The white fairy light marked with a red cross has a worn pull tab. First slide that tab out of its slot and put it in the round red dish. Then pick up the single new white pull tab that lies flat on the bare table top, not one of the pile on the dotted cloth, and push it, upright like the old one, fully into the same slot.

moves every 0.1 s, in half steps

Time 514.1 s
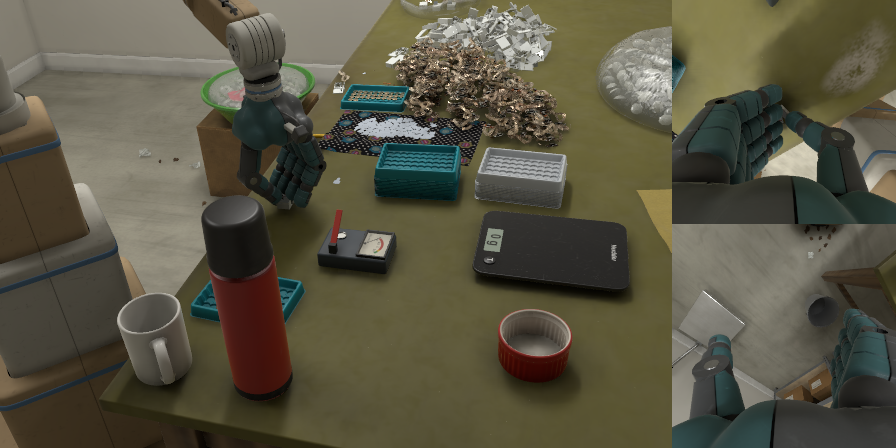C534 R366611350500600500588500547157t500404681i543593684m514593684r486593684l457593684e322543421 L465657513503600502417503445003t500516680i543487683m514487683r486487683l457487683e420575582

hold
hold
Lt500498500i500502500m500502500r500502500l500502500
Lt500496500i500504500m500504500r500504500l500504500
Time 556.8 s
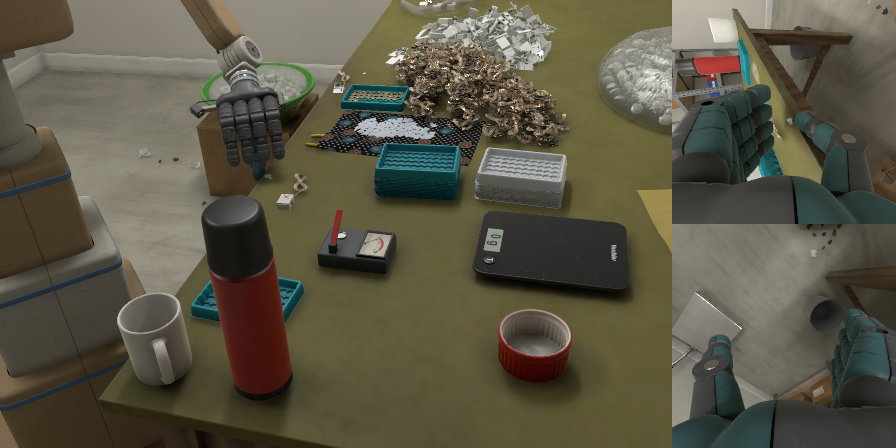C534 R366635351500600500588500547157t500404681i543593684m514593684r486593684l457593684e323566421 L451662547516544412494590543034t500531680i543472684m514472684r486472684l457472684e399564628

L493508501
L495516502
L497520503
L498520504
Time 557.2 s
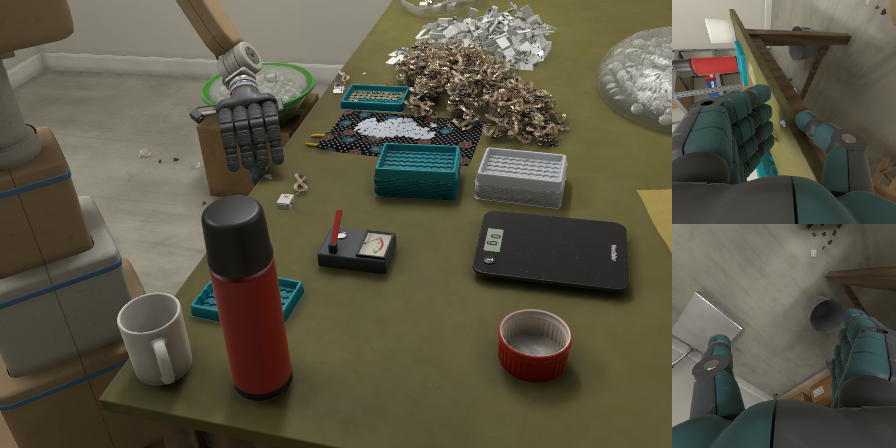C534 R366635351500600500588500547157t500404681i543593684m514593684r486593684l457593684e322566421 L450665548516544411494590543034t500532680i543472684m514472684r486472684l457472684e398567626

L499516502
L504512502
L507506499
L507500499
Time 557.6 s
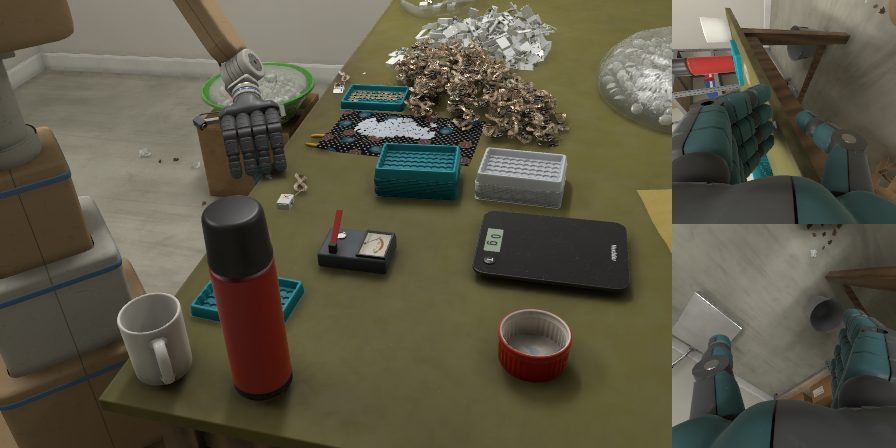C534 R366635351500600500588500547157t500404681i543593684m514593684r486593684l457593684e322566421 L451669548516543411494590543034t500532680i543472684m514472684r486472684l457472684e399570624

L505498498
hold
hold
hold
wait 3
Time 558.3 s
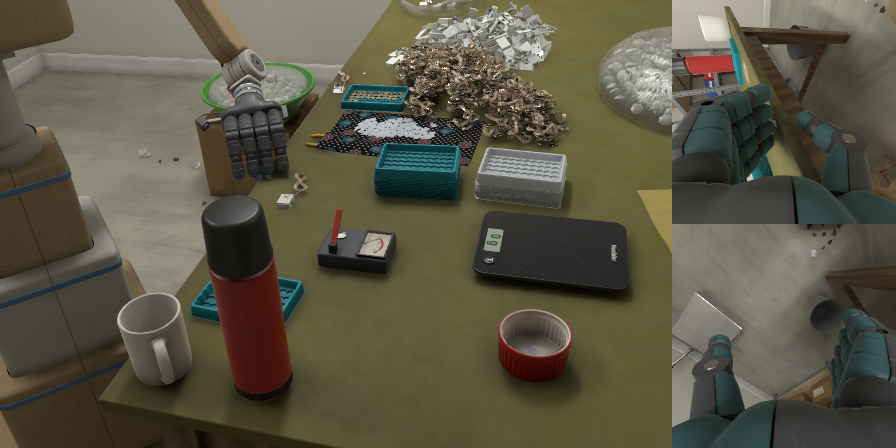C534 R366635351500600500588500547157t500404681i543593684m514593684r486593684l457593684e322566421 L452669547516544411494590543034t500532680i543472684m514472684r486472684l457472684e400570624

L498498504
L498500504
L497502501
L498502499
